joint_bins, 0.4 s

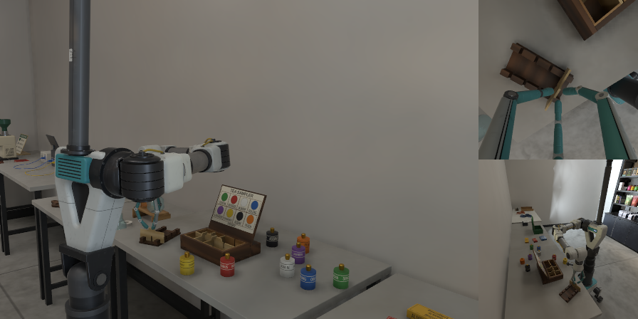R joints 95 -5 -96 74 -88 84 68, 459 219 75, 0 0 -100, -98 -19 0, 21, tips 0 -17 199, 14 9 199, -15 9 199. Torso joints 309. Base. Camera -657 -987 610, 81 56 -16, 57 -82 1

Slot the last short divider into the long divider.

126 128 127 127 127 126 127 11 128 132 128 124 125 128 132 126 128 128 128 128 128
